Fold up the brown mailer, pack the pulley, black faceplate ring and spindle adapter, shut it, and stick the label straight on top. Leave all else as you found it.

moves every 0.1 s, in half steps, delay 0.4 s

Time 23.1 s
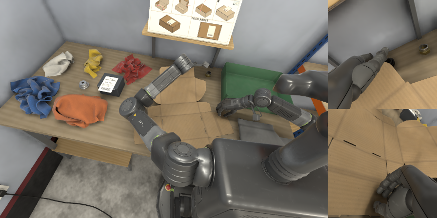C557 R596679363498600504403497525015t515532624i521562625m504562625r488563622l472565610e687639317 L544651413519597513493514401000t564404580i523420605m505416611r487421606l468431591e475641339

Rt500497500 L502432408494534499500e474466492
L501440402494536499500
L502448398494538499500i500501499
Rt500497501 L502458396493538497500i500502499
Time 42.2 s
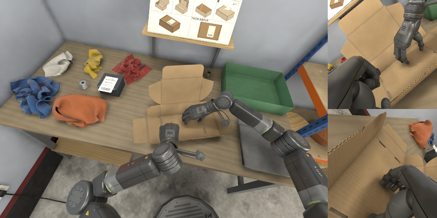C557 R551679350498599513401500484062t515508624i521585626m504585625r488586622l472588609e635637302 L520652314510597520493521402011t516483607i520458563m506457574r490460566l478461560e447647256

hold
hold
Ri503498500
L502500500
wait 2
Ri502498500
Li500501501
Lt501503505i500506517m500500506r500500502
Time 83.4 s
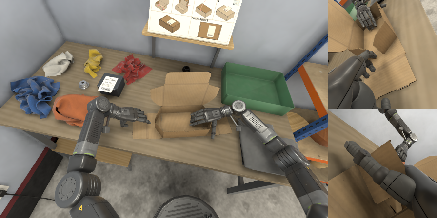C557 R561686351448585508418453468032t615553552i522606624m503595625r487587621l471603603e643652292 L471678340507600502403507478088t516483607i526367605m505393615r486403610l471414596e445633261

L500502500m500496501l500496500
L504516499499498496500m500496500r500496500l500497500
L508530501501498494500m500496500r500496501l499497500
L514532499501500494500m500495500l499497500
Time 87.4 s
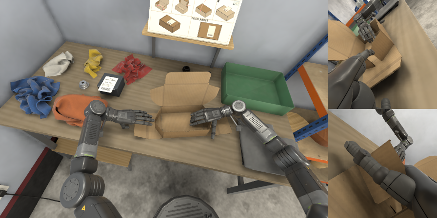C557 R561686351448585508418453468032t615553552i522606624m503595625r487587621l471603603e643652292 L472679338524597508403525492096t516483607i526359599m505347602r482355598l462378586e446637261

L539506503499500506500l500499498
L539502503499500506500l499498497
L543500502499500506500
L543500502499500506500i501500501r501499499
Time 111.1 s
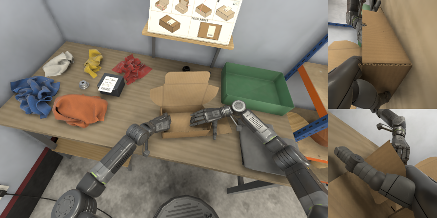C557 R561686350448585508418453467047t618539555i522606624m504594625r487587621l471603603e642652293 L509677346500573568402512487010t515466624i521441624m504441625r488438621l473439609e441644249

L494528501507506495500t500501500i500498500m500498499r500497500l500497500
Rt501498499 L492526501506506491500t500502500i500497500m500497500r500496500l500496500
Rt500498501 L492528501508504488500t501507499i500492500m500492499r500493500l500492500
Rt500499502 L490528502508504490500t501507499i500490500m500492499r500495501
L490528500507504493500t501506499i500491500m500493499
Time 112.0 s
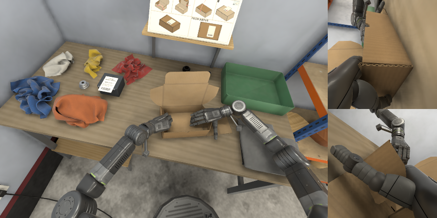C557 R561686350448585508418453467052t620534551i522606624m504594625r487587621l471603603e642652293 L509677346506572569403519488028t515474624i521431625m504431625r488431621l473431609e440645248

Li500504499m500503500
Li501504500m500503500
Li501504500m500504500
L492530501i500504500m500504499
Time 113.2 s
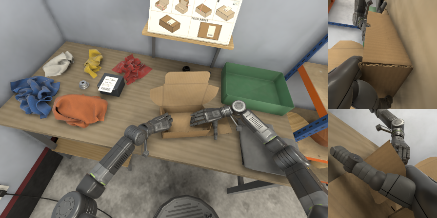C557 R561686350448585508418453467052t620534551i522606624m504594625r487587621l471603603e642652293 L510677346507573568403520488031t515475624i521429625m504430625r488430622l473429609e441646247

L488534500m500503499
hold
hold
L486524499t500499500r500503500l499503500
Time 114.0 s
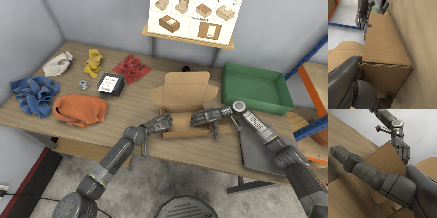C557 R561686350448585508418453467052t620534551i522606624m504594625r487587621l471603603e642652293 L510677346509571570403523489030t515475624i521429625m504431626r488430622l473429609e440646247

Rm501501501 Lt500495500l501500500
Rt500496501 L498498500t500496500r500501499l500499500
Rt500497503 Lt500495500
Rt500497504m500499500 L498500500502502502500t500495500
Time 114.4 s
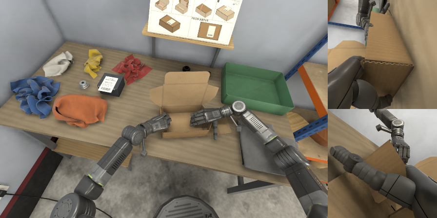C557 R561686351448585508418453467052t620534551i522606624m504594625r487587621l471603603e643653292 L508676346509572569403524489028t516473625i521429626m504430626r488432622l472433609e440646246

Rm499498499 L498502500501502504500t500495498i499504499m500503499
Rm499497498 L498506500501500506500t502484494i499510498m500507498r500503499l500501500
Rm499497498 L500508500501500506500t503474489i499516496m500510497r500504499
L500510500499500508500t503472487i500515495m500509496l500502500
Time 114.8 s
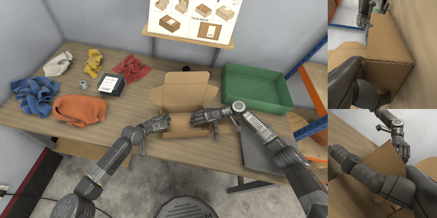C557 R560686351448585509418453467056t621530547i522606624m504596626r487587621l471603603e643653292 L508676346510571570403523490023t515468625i521429626m504431626r488432622l473434609e440646246

Rm500501501 L502514500500502510500t503473487i500511496m500507497r500503499
L504516499502502510500t504473488i500508498l500503500
L506518499501504508500t504475488i500506498r500502500
L506520499501504508500m501504499l501503500
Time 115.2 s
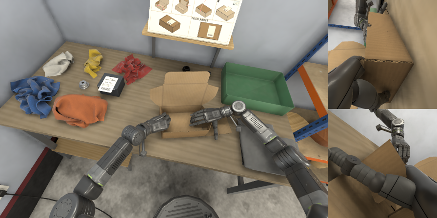C557 R560686351447585509418453468057t621528550i522606624m504594624r487587621l471603603e643653292 L508676346507571570403520490016t515464624i521434625m504433625r488433621l472434609e440645246

Rm501501501 L506524499502504510500i500507498l501503499
Rm502501501 L506526499502502510500i499509497m500505498r500502500
L508528499501502508500r500503500l500502500
L508528499501502506500m500504499l500501500
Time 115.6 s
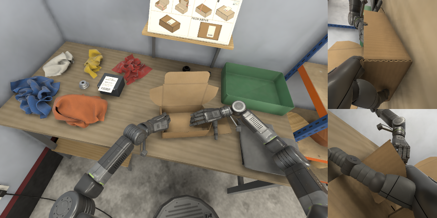C557 R560686351448585509418453468058t621528550i522606624m503594625r487587621l471603603e643653292 L507676346502572570402514489007t515460623i521440624m504438624r487436620l472435609e440644248

Rm500498499 Lr500503499
Rm499497499
Rm498496498
Rm498497499
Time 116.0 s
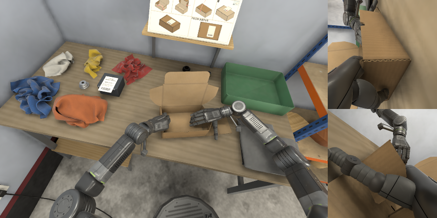C557 R560686350448585508418453467058t621528550i522606624m504596626r487587621l471603603e642653292 L507676346498572569401508489005t515459622i521441623m504439623r487437621l472437609e440643249

Rm498498500 Lt504479491i500505498m500502499
Rm499501501 L506530499t503482492i500504499
Rm501502502 Lt503484493i500503499m500501499r501501500
Rm503502502 L506532499503502504500t503485494i500502500m500501500
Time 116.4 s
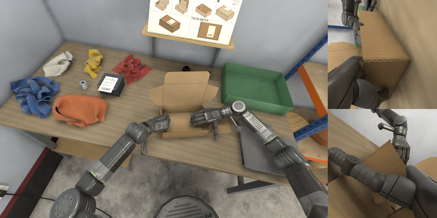C557 R560686350448585508418453467058t621528550i522606624m504594625r487587621l471603603e642653292 L507677346497573569401507489004t514459622i520441623m504439624r487438621l472437609e440643249

Rm503502501 Lt503486495
Rm503501500 Lt503487495m500501500r500501500
Rm502500499 Li501502499
Rm500498499
Rm498497499 Lm500500499
Rm498498500 Lt504488496i500501500
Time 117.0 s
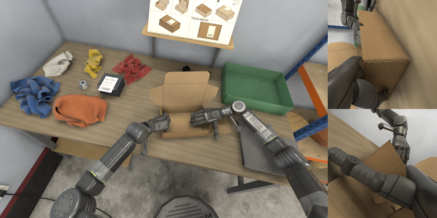C557 R560686350448585508418453467058t621528550i522606624m504596626r487587621l471603603e642653292 L507677346497573568401506489006t513460623i520440624m504439624r488438621l472437609e441643250

Rm497499500
Lm500500501
hold
Rm501500500
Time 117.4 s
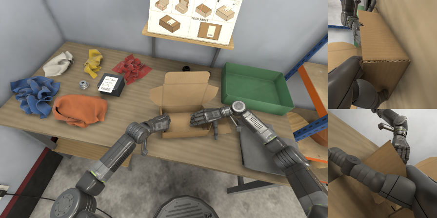C557 R560686350448585508418453467058t621528550i522606624m505595625r487587621l471603603e642653292 L507677346497573568401506489006t513460623i521440623m504439623r488438621l472437609e441643250

Lt503490497i500499500
L504532501t503492497m500499500
Rm501501500 Lt503493498i500498500
Lt503494498
hold
L502532502t503494498i500499500e499506494
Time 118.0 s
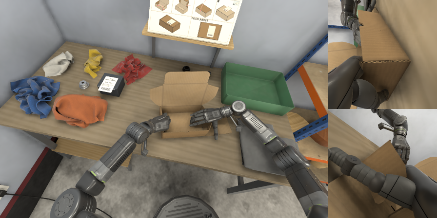C557 R560686350448585508418453467058t621528550i522606624m503594625r487587621l471603603e642653292 L507677346497573568401506489006t513461623i521440624m504439624r488438621l472437609e441643250

Lm500499500
hold
Lt503494498
hold
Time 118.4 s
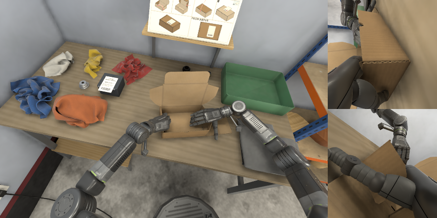C557 R561686350448585508418453467058t621528550i522606624m504595625r487587621l471603603e642653292 L507677346497573568401506489009t513462623i521438624m504438624r488438621l472437609e441643250

hold
Lt503494499
hold
hold
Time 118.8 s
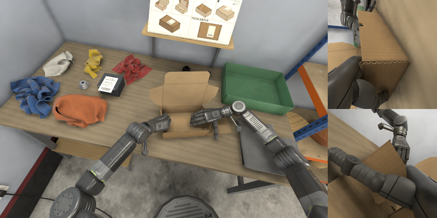C557 R561686350448585508418453467058t621528550i522606624m504595625r487587621l471603603e642653292 L507677346497574568401506489011t513463623i521437624m504437624r488438621l472437609e440642250

L500532500t503491497i500501500m500501500
Lt504481493i500506499m500503499r500502500
L498532500t505473488i499511497m500506498r500503499l500501500
L500532500507502505500t506473488
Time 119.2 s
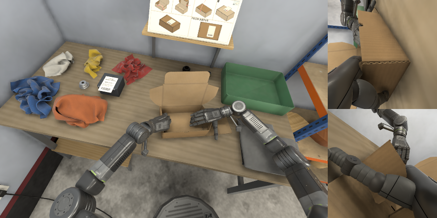C557 R561686350448585508418453467058t621528550i522606624m504595625r487587621l471603603e642653292 L507677346497574568401506489011t513463623i521437624m504437624r488438621l472437609e440642250

L500532502507504505500t506473487i499509496m500505498r500503499
Li500509497
L500532502507504503500l500501500
hold
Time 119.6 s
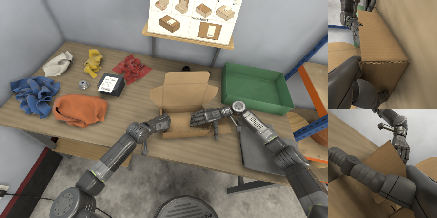C557 R561686350448585508418453467058t621528550i522606624m504595625r487587621l471603603e642653292 L507677346497574567401506489008t513462623i521440624m504438624r488439621l472437609e440642250

hold
L502534500507504503500
hold
L502534500505504505500
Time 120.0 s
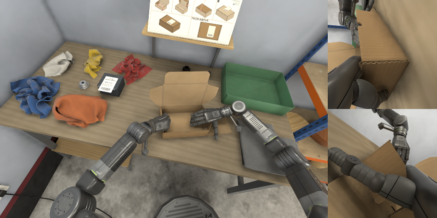C557 R561686350448585508418453467058t621528550i522606624m504595625r487587621l471603603e642653292 L507677346495574567401504489005t513460623i520441623m504440623r487439621l472438609e441642250

L502534500505504505500
Rt500501497 L502534500507504505500
Rt501499495
Rt500498498
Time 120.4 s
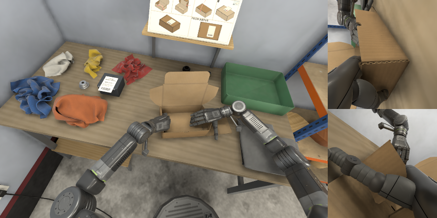C557 R561686350448585508418453467058t621528550i522606624m504595625r487587621l471603603e642653292 L507677346494574567401503488004t513460623i521441623m504440623r487440621l472439609e441642251

Rt500497501
hold
hold
Lt503486495i500504499m500502500r500501500
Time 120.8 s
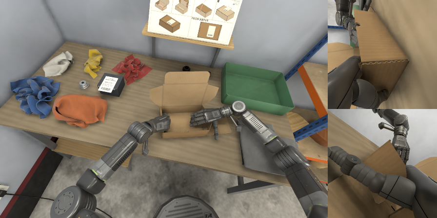C557 R561686350448585508418453467057t621528549i522606624m504595625r487587621l471603603e642653292 L507677346493574567401501489004t513460623i521441623m504440623r487440621l472439609e441642251

L502532500t500499500i500501500m500501500r500501500
Lt500501500i500499500m500499500r500499500l500499500
L500532502506502499500t500501500i500498500m500498500r500498500l500498500
L496530503508502497500t501500499i500497500m500497500r500496500l500497500
L494528501508502497500t501500499i500496500m500496500r500496500l500496500
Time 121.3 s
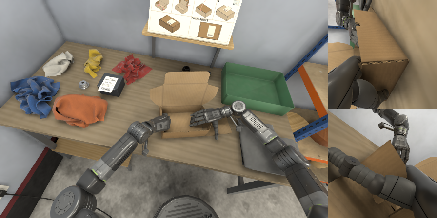C557 R561686350448585508418453467061t621525549i522606624m504595625r487587621l471603603e642653292 L507677346493574567401501489005t513460623i521441624m504440623r487440621l472439609e441642251

L494528501508502497500t502509500i500492501m500493501r500493500l500492500
L494528501508502497500t503511500l500493500
Lt503511500
Lt502505501l500498500
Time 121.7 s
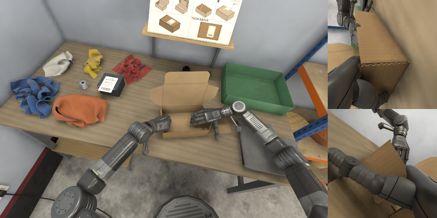C557 R561686350448585508418453467061t621525549i522606624m504595625r487587621l471603603e642653292 L508678345495574567401503489012t512465624i521439624m504438624r487437621l472437609e441642251

Lt500501501
Lt500499501i500500501m500499501
hold
L494526501t500506500i500493501m500493501r500493500l500493500
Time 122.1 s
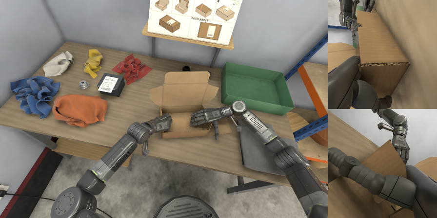C557 R561686350448585508418453467061t621525549i522606624m504595625r487587621l471603603e643653292 L508678345497574567401505489028t515475624i521432625m504432624r487431621l472430609e441643250

L494518501504502501500t500511500i500488500m501489500r500488500l501491500
L496512501l501492500
L498504502504502499500l500494500
L498498502m500498500
L500492502504500499500
L502480500
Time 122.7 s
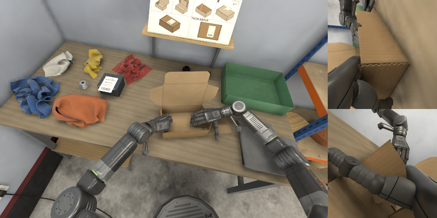C557 R561686350448585508418453467061t621525549i522606624m504595625r487587621l471603603e643653292 L508678345496574567401505489035t515478625i521428626m504428626r487428621l472426609e441642250

L502464502502500500500i500501500
Rm500499500 L500450502496502501500
Rm500498501 L499440504488502502500
Rm500497501 L499432508480502504500
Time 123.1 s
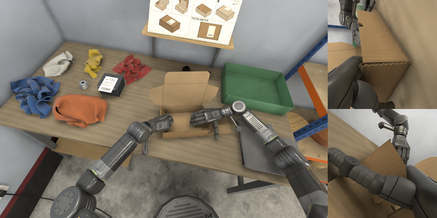C557 R560686351448585509418453467061t621525549i522606624m504595625r487587621l471603603e643653292 L508677345496574567401505489052t515487625i521419625m504420625r487419621l473418609e440642250

Rm500496501 L500424512472502503500
Rm500495501 L501438508476502502500
L501466504486502502500
hold
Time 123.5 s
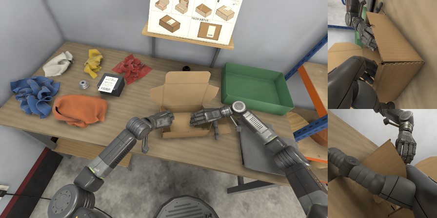C557 R561686351447585509418452468061t621525549i522606624m504596625r487587621l471603603e643653292 L508670345496575566401504489053t515487625i521419626m504420625r487419621l473418609e440638253

hold
Rm499495499
hold
Rm500497498
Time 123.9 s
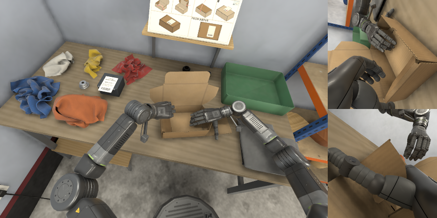C557 R560686351447584509418452467060t621525549i522606624m504595626r487587621l471603603e643653292 L508657346495585553400500490052t515487625i521420626m504420625r487419621l473418609e443631260

L502502502
Rm502499499
Rm502499501
Rm503500502
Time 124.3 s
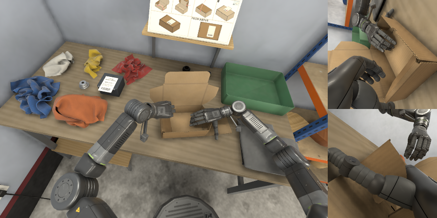C557 R560686351447584508419452467060t621525549i522606624m503594625r487587621l471603603e643653292 L508657346495585553400500490052t515487625i521420626m504420625r487419621l473418609e443631260

Rm502498502
Rm502498502
Rm500498502
Rm499499502
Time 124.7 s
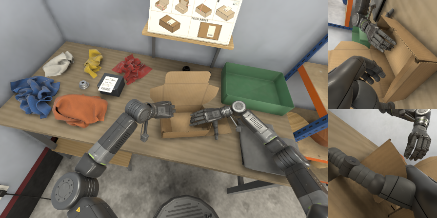C557 R560686351447584509418452468060t621525549i522606624m504594624r487587621l471603603e643653292 L508657347495585553400500490052t515487625i521420626m504420625r487419621l473418609e443631260

Rm498499501
Rm497498499
Rm497498498 L504508501498500500500t500504500i500496500m500496500r500496500l500495500
Rm498500498 L514522501492500503500
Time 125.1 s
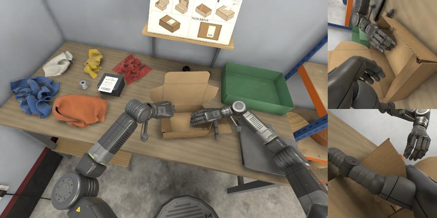C557 R561686351447584509418452468060t621525549i522606624m505595626r487587621l471603603e643653292 L508657347495585553400500490052t515487625i521420626m504420625r487419621l473418609e443631260

Rm500499498 L522536500489500506500m500496500
Rt500500498m503498499 L524542500489500508500
Rt501499497m505496500 L518542499489500508500
Rm506495502 L512540500489500508500e515502516
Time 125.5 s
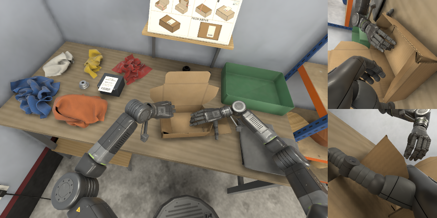C557 R561686351447584508419452468061t621525549i522606624m503595626r487587621l471603603e643653292 L508657347495585553400500490052t515487625i521420626m504420625r487419621l473418609e443631260

Rt500498500m505495503 L506532501493500507500e510498512
Rm503494503 L504518501
Rm500495503 L502504500498500500500
Rm498495502
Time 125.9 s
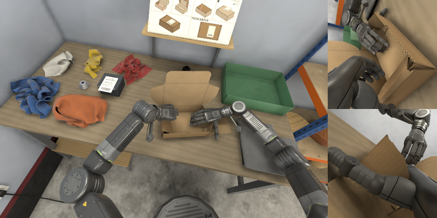C557 R560686351447584509418452468061t621525548i522606624m503595624r487587621l471603603e643653292 L512664346491588547401495490060t515491625i521416626m504416625r487416621l473413609e447633264

Rm495495500 L500498500
Rm494496498
Rm494499498 Lt500499500m500501500r500501500l500501500
Rm497501497 L498504500502500500500t500495500i500505500m500505500r500505500l500505500
